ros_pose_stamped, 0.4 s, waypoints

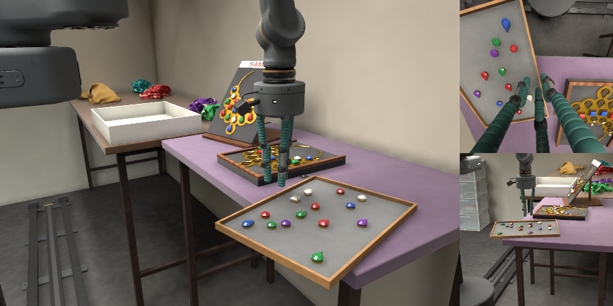R 511 -107 58, 0 0 -100, -69 72 0, 28. Camera 98 -652 325, 46 84 -30, 87 -49 -3
pose: {position: {x: 0.5106, y: -0.1067, z: 0.0580}, orientation: {x: -0.374, y: 0.928, z: 0.002, w: 0.000}}
gripper: {position: 0.0275}

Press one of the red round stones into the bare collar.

pose: {position: {x: 0.4395, y: -0.1626, z: 0.0387}, orientation: {x: -0.360, y: 0.933, z: 0.002, w: -0.003}}
gripper: {position: 0.0284}
